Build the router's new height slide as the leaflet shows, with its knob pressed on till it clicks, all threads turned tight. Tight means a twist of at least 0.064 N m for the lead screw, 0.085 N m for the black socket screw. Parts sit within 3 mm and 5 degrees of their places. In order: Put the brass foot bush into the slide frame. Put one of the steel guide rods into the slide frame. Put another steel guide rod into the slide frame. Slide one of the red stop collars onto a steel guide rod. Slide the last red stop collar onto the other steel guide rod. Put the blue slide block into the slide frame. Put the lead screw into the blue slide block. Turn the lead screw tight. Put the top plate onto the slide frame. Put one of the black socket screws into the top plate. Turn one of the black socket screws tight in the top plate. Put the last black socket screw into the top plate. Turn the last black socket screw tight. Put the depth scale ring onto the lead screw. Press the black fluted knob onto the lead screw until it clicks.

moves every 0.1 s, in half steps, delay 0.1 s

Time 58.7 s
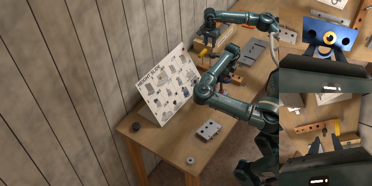C546 R553833649500600500422500563039e625794637 L562841585486598511562500579056e526795518

hold
hold
L501520498
L501544498
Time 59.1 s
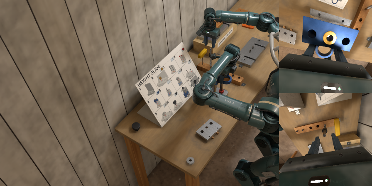C546 R553833649500600500422500563039e625794637 L562842585486598511562500579056e526796518

L500566500
L499572502
L502580501501502503500
L500578500
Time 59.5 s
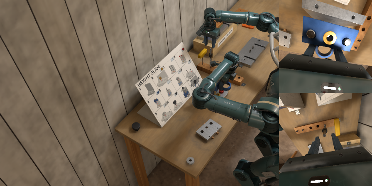C546 R553833649500600500422500563039e625794637 L562857585486598511562500579056e525803518

L500574500502502501500
L500566500
L500548500
L500528500
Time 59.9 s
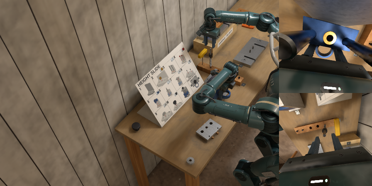C546 R552833649500600500422500563039e625794637 L562871585486598511563500578056e524812519

L500512500
L500508500500500500512
hold
hold
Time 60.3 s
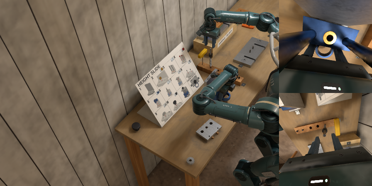C546 R553833649500600500422500563039e625794637 L562876585486598511563500578056e525814519

hold
L500500500
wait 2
R503518499
R504534499
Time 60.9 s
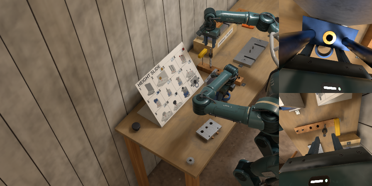C546 R553833649500600500422500563039e625794637 L562876585486598511563500578068e525814519

R504542499
R503538499500500500486
R501534498
R503526499
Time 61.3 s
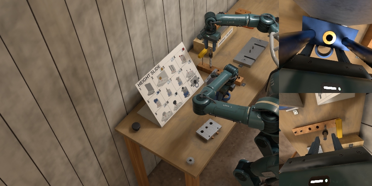C546 R553841648500600500422500563039e626798638 L562876585486598511563500578068e525814519

R501514498
R500504500
hold
hold
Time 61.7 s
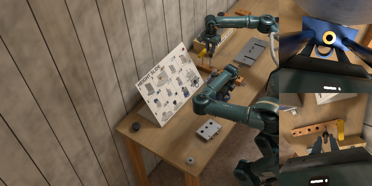C546 R553844648500600500422500563025e627799639 L562876585486598511563500578068e525814519

hold
hold
R500500500500500500474
hold
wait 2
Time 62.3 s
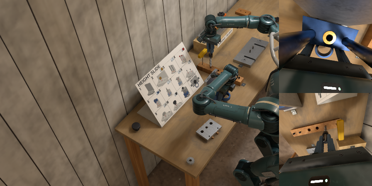C546 R553844648500600500422500563012e627799639 L562876585486598511563500578068e525814519

hold
hold
R500490500 L509484492500500500509
R500476500 L523458480
R500458500 L529444467500492500538
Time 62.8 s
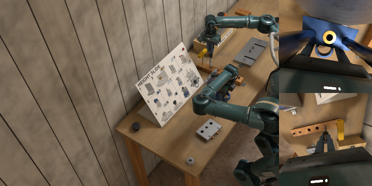C546 R553844648500600500422500563011e627799639 L562876585486598511563500578068e525814519

R501448498 L519450460498478499500
R502440492500494500500e498484493 L504462455497468497500e491474481
R507434479500480500500e500468494 L492468451497462495500
R509430465500470500500e509458492 L483474447497462495500
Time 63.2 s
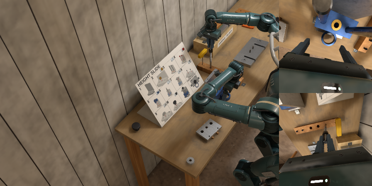C546 R554834648500600500421500562011e626795638 L566865577485599509552500586104e523808516

R510424455500464500500e506452489 L476478442497462495500
R509424451500462500500e500452485 L469482440497462495500
R506426447500462500500e502444480 L462486440497462495500
R503428442500464500500e500440473 L458490439499462496500
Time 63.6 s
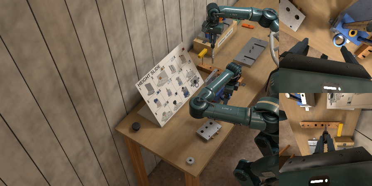C546 R555821641500600500410500544011e627786636 L562860566487599504529500596108e519806506

R501428437500464500500e498436466 L454494439499462496500
R498432432501462498500e494440460 L454498439499464496500
R496436427500462500500e490446459 L453502441499464496500
R494442420500462500500e489452455 L454506446499462496500
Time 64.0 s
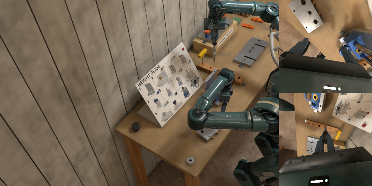C546 R556804626500600500401500515011e627773629 L552859552490600501499499600108e516806489

R493448416500464500500e485456453 L455508448499462496500
R492462413498464499500e482468457 L461510452499462496500
R492478413498464499500 L461514456502462494500
R492500418500462500500 L466520462502462494500
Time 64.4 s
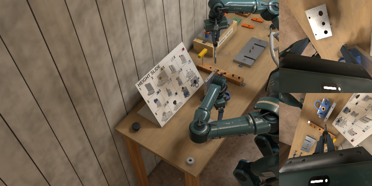C546 R555794611500600500400500491011e624764620 L544860542493600499475500597108e517807473

R496522427500462500500 L468522467501464496500
R498546445500462500500 L473524473501464496500
R503566465498464499500 L477526478503464497500
R505580483498464499500 L484526484503468499500
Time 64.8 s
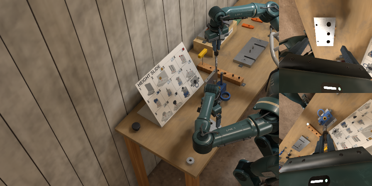C546 R553798594500600501408500461011e621765617 L536865534498600499447500585108e519810462

R509586499498464499500 L490520491501478498500
R508578507500470500500 L495512496501486498500
R508560509500478500500e507524523 L498506499
R506536508500486500500e506512514
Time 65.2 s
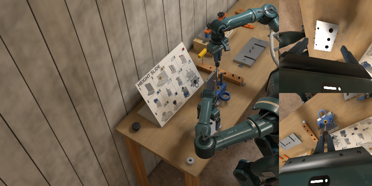C546 R554813592500600500419500442011e621773624 L534869532500600500434500575108e521812458

R505518506 L500500500500500500500
R501506503500498500500 L500500500
R500500500
hold
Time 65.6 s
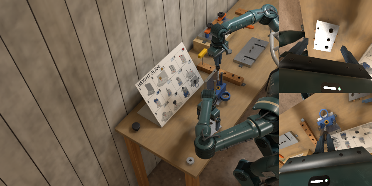C546 R555820594500600500424500435011e622775626 L534869532500600500432500574108e521812457

hold
hold
hold
R502502486
R502504473
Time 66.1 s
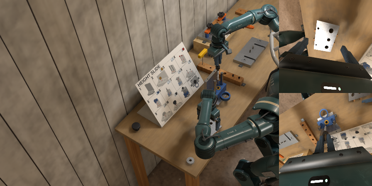C546 R555820594500600500424500435011e622775626 L534869532500600500432500574108e521812457

R501510475
R501514490
R500518500
R499516502
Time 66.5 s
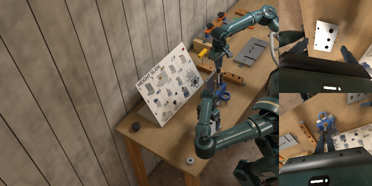C546 R556823590500600500424500435011e620775625 L534869532500600500432500574108e521812457

R500510500
hold
hold
hold
R500516500
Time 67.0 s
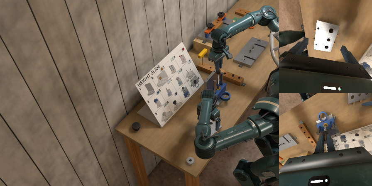C546 R555825590500600500424500435011e620776626 L534869532500600500432500574108e521812457

R502532501
R502542501
R500540500
R501530498
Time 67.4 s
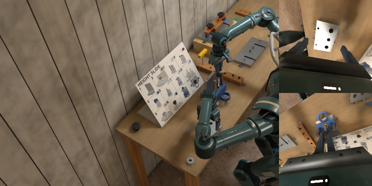C546 R556830590500600500424500435011e620779627 L534869532500600500432500574108e521812457

R501522498
R500510500
R499508502500500500500
hold
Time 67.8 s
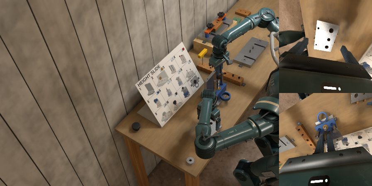C546 R556834590499600500424499435011e620781628 L534869532500600500432500574108e521812457

hold
R498506499500542500500e502488494
R498508499500584500500
R500508500502606501500 L500500500
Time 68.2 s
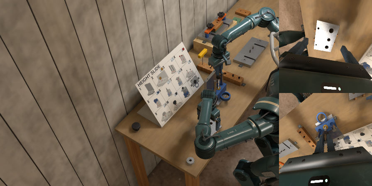C546 R556834590500600499418499442011e620780628 L534869531500600500432500574108e521812457

R500508500502608501500
R499506502501608498500e504478489
R499506502501608498500
R500506500501608498500
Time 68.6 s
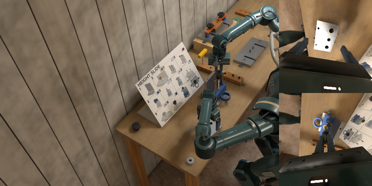C546 R556834590499600499401499514011e621776626 L534869531500600500432500574108e521812457

R502506501503608499500
R502506501501610498500e503472482
R502506501501608498500
R502506501501608498500
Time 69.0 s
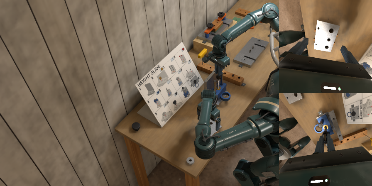C546 R555834590499600499447500585011e622771623 L534869531500600500432500574108e521812457

R502506501501608498500
R502506501501610498500e501472477
R502506501501610498500
R502506501501608498500
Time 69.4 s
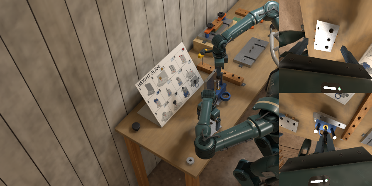C546 R555835590499600500511501599011e623765619 L534869531500600500432500574108e521812457

R502506501501608498500
R502506501501608498500e500472466
R502506501501608498500
R502506501501608498500
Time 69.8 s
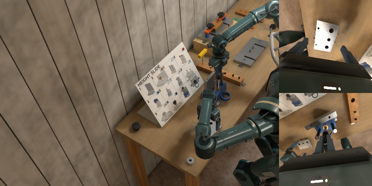C546 R555835590499600500583501556011e624759614 L534869531500600500432500574108e521812457

R502506501501608498500e498482472
R502506501501608498500e497490482
R500504500501610498500e498498493
R500504500501608498500
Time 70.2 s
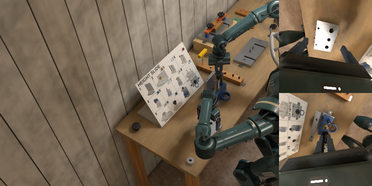C546 R555835590499600500599501484011e624755609 L534869531500600500432500574108e521812457

R500504500501602498500
R500504500500566500500
R500504500500528500500
R500504500
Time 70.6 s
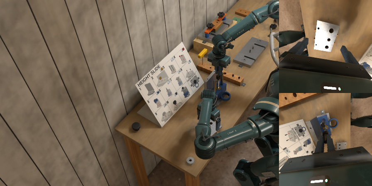C546 R556835590499600500575500434011e624753605 L534869531500600500432500574108e521812457

hold
R500500500
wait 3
R500502500500456500510
R500504500500412500509
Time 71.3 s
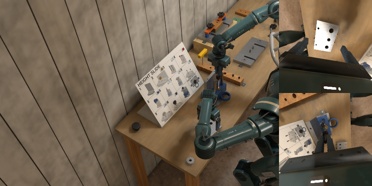C546 R556835590499600500573500432011e624753605 L534869531500600500432500574108e521812457

R500504500500390500500
R501502498500388500500
R501500498500388500500
R500502500498390499500
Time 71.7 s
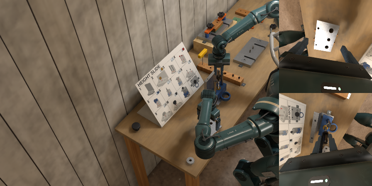C546 R556835590499600500600501495020e623758612 L534869532500600500432500574108e521812457

R500502500498390499500
R498500499500388500500e495526523
R498500499500388500500
R501500498500388500500
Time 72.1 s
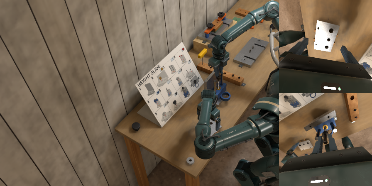C546 R556836590500600500573500568020e623764618 L534869532500600500432500574108e521812457

R500500500498390499500
R500500500498390499500e497524516
R500500500500390500500
R501500498500388500500
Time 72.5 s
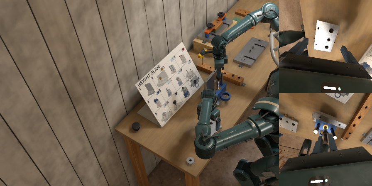C546 R555836590500600500503500600020e622770623 L534869532500600500432500574108e521812457

R500500500498388499500
R500500500498390499500
R500500500498390499500e496520511
R501500498500388500500
